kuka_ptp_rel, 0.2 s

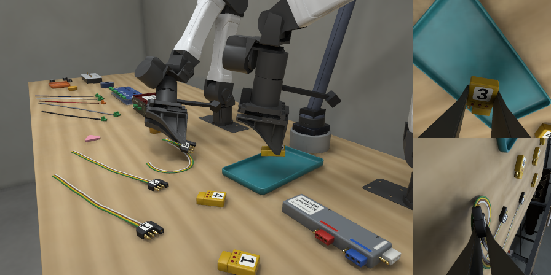R joints 7 -11 156 -8 49 41, 301 -135 40, 43 71 -56, 8 58 81, 9. L joints 62 4 114 55 90 16, 174 53 59, 5 -11 -99, 73 69 -4, 31. Camera 635 476 305, -52 -78 -35, -83 56 -2

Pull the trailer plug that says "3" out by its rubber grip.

R: PTP_REL {A1 -0.45, A2 2.34, A3 0.89, A4 -3.02, A5 -0.32, A6 -0.44}
R: GRIP(4.1)
L: PTP_REL {A1 1.25, A2 1.61, A3 2.67, A4 -3.45, A5 2.22, A6 0.66}
L: GRIP(26.1)
